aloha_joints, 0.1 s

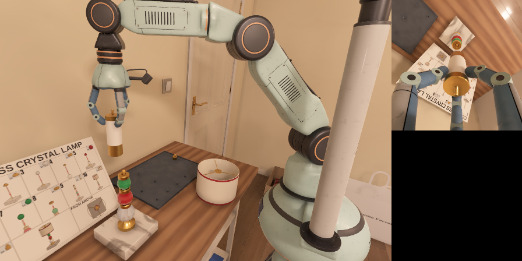R joints -37 34 55 -2 87 -65, 482 357 416, 0 0 -100, -21 98 0, 34, tips 0 -24 146, 20 12 146, -24 14 147. Torso joints 321. Base. Camera 13 726 612, 46 -81 -35, -86 -51 7
[-0.654, 0.593, 0.963, -0.044, 1.527, -1.132, 0.24, 0.000, -0.024, 0.146, 0.020, 0.012, 0.146, -0.024, 0.014, 0.147, 0.321, 0.000, 0.000, 0.000]

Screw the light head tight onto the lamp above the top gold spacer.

[-0.656, 0.597, 0.955, -0.046, 1.534, -1.129, 0.13, 0.000, -0.011, 0.141, 0.006, 0.003, 0.138, -0.007, 0.002, 0.139, 0.321, 0.000, 0.000, 0.000]
